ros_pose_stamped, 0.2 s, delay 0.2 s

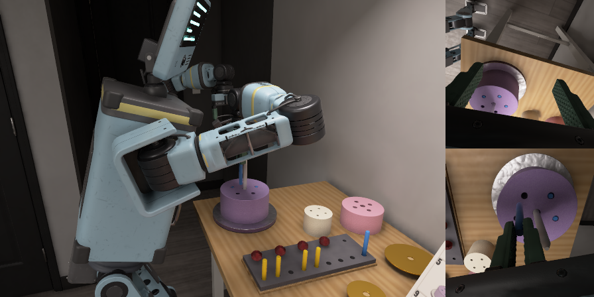R 332 -27 1101, 0 0 -100, -19 98 0, 11. L 406 285 1155, 0 -15 -99, 100 0 0, 90. Base. Camera -67 -913 1478, 33 88 -33, 93 -36 -1
right_pose: {position: {x: 0.3323, y: -0.0269, z: 1.1013}, orientation: {x: 0.097, y: -0.995, z: 0.002, w: 0.001}}
right_gripper: {position: 0.0108}
left_pose: {position: {x: 0.4058, y: 0.2849, z: 1.1549}, orientation: {x: 0.705, y: 0.705, z: -0.054, w: 0.056}}
left_gripper: {position: 0.0900}
base: {forward: 0.0000, left: 0.0000, turn_left: 0.000}

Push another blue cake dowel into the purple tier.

right_pose: {position: {x: 0.3254, y: -0.0163, z: 1.0801}, orientation: {x: 0.106, y: -0.994, z: -0.001, w: -0.002}}
right_gripper: {position: 0.0084}
left_pose: {position: {x: 0.4060, y: 0.2842, z: 1.1550}, orientation: {x: 0.705, y: 0.705, z: -0.054, w: 0.055}}
base: {forward: 0.0000, left: -0.0001, turn_left: 0.000}
